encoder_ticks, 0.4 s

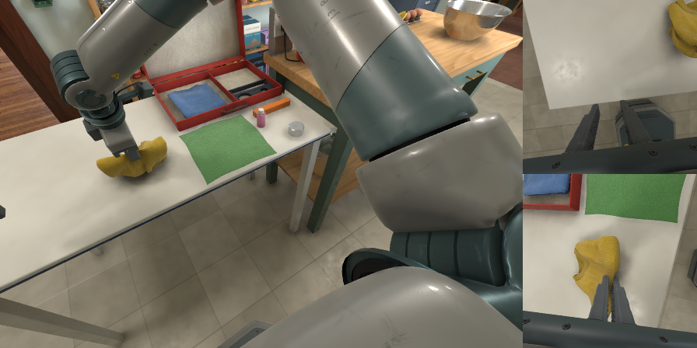R joints 119 8 -126 99 -88 55 -1, 663 -5 117, 36 -1 -93, -93 1 -36, 6. L joints 107 47 -101 105 101 -89 57, 590 270 163, 0 0 -100, 1 -100 0, 40. Torso joints 626. Base. Camera 121 -41 548, 54 -36 -76, -55 -83 0
3397,2143,609,3179,1046,2669,2035,6,3261,2588,904,3246,3196,1041,2700,40,626,0,0,2048

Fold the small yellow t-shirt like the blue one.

3377,2119,582,3374,737,2715,2388,7,3261,2588,904,3246,3196,1041,2700,40,626,0,0,2048
